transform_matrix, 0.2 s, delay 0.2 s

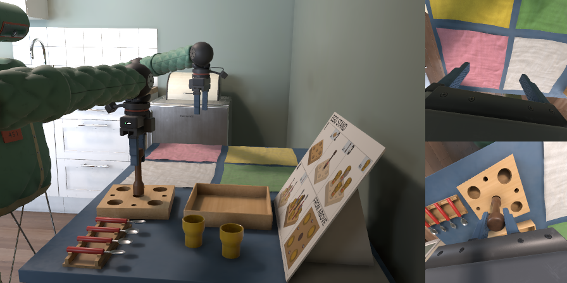R 563 -80 134, 0 0 -100, 1 100 0, 31. L 606 444 200, 0 0 -100, 0 -100 0, 110. Base. Camera 976 -1058 419, -20 95 -22, 98 21 2
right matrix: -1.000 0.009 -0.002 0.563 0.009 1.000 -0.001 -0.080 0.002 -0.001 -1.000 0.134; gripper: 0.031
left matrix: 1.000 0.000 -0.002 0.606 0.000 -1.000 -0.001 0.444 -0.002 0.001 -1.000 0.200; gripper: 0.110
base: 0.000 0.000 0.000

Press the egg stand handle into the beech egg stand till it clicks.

right matrix: -1.000 0.008 -0.002 0.564 0.008 1.000 0.000 -0.080 0.002 0.000 -1.000 0.127; gripper: 0.000
left matrix: 1.000 0.000 -0.002 0.606 0.000 -1.000 0.000 0.444 -0.002 0.000 -1.000 0.200
